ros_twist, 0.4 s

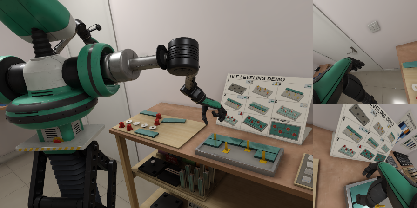R 274 -598 959, 0 -4 -100, 33 -94 4, 56, tips 15 11 124, 24 83 125, 6 83 125, -10 40 67, -21 39 60. L 548 60 1294, 0 0 -100, -100 0 0, 96, tips 15 12 123, 21 -106 124, 4 -106 125, -13 -107 122, -28 -104 102. Base. Camera -705 -555 1412, 92 21 -33, 18 -97 -13

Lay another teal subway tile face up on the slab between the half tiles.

right_twist: {linear: {x: 0.171, y: 0.173, z: -0.001}, angular: {x: 0.00, y: -0.03, z: 0.79}}
right_gripper: {position: 0.057}
right_thumb: {thumb_x: 0.000, thumb_y: 0.000, thumb_z: 0.000}
right_index: {index_x: 0.000, index_y: 0.000, index_z: 0.000}
right_middle: {middle_x: 0.000, middle_y: 0.000, middle_z: 0.000}
right_ring: {ring_x: 0.000, ring_y: 0.000, ring_z: 0.000}
right_little: {little_x: 0.000, little_y: 0.000, little_z: 0.000}
left_twist: {linear: {x: 0.000, y: 0.000, z: 0.000}, angular: {x: 0.00, y: 0.00, z: 0.00}}
left_gripper: {position: 0.096}
left_thumb: {thumb_x: 0.000, thumb_y: 0.000, thumb_z: 0.000}
left_index: {index_x: 0.000, index_y: 0.000, index_z: 0.000}
left_middle: {middle_x: 0.000, middle_y: 0.000, middle_z: 0.000}
left_ring: {ring_x: 0.000, ring_y: 0.000, ring_z: 0.000}
left_little: {little_x: 0.000, little_y: 0.000, little_z: 0.000}
cmd_vel: {linear: {x: 0.000, y: 0.000}, angular: {z: 0.000}}
